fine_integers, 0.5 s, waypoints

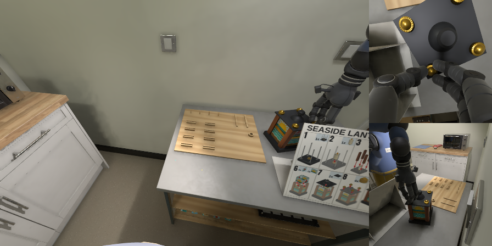R 764 -382 190, 0 -1 -100, 100 -7 0, 7, tips 0 -16 176, 15 13 177, -15 14 177. Base. Camera 134 20 611, 70 24 -68, 32 -95 -1
76389,-38208,18997,22946,21376,-73,742,0,-1607,17601,1517,1346,17746,-1517,1425,17711,0,0,0

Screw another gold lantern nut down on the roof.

76455,-38258,19024,16191,26890,-77,1823,0,-2237,17622,1517,2025,17759,-1517,2004,17709,0,1,-2
